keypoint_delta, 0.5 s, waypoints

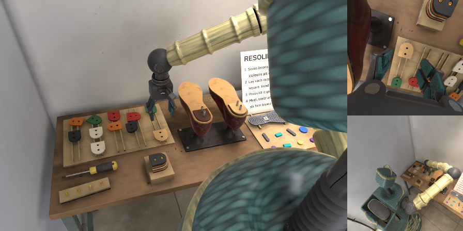R -26 674 757, 2 100 0, -96 2 -29, 71. Base. Camera 822, 2 67 74, 100 -3 0

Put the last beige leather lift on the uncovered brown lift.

R499613500498501500498499499 B500500500
